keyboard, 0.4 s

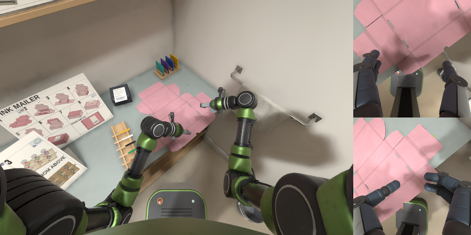R 186 673 490, -21 86 47, 98 19 9, 45, tips 0 -32 130, 12 30 131, -12 30 131. L -8 697 337, 5 94 34, 100 -5 -1, 126, tips 0 75 145, 12 -74 147, -12 -74 147. Base. Head 0 58. Camera 800, 0 85 53, 100 0 0

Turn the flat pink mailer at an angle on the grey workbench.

R> a36 f27 w80 i1 e3 l2 x10 thumb 0 5 -4 index 0 -6 -3 middle 0 -6 -3 L> d11 f44 s20 l1
